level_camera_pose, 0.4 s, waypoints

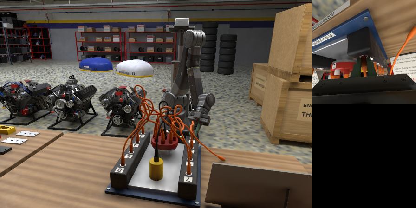R 202 471 1009, -41 68 -60, 82 0 -57, 14. Base. Camera 577, 0 29 96, 100 -1 0
R550618502459568440582500443014 B500500500

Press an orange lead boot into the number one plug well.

R550618502459568440582500443025
